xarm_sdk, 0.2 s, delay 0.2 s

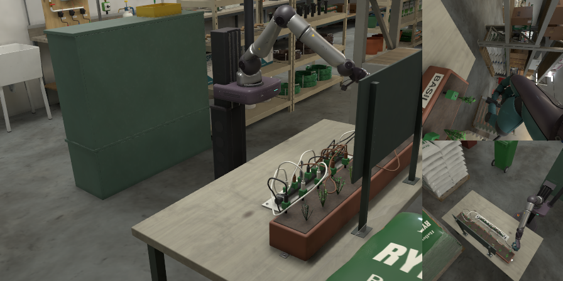R 750 74 238, 71 -29 -64, 37 93 -1, 0, tips 18 36 106, 18 57 107, 7 45 62, -10 43 56, -22 42 51. Base. Camera 1423 -1751 845, -64 67 -38, 74 67 -6
arm.set_servo_cartesian([749.6, 74.3, 237.8, -179.3, 50.3, 159.0])
arm.set_gripper_position(2)
arm.move_thumb(18.2, 35.9, 105.6)
arm.move_index(18.5, 57.0, 107.2)
arm.move_middle(6.6, 45.1, 62.3)
arm.move_ring(-9.9, 43.4, 55.5)
arm.move_little(-22.0, 42.0, 50.5)
base.move(0.0, 0.0, 0.0)

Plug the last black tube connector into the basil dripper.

arm.set_servo_cartesian([767.5, 67.5, 201.2, -179.4, 65.0, 160.9])
arm.set_gripper_position(0)
arm.move_thumb(20.0, 51.5, 96.2)
arm.move_index(22.9, 41.1, 95.5)
arm.move_middle(6.6, 44.3, 62.8)
arm.move_ring(-10.0, 43.7, 55.4)
arm.move_little(-21.3, 41.2, 51.2)
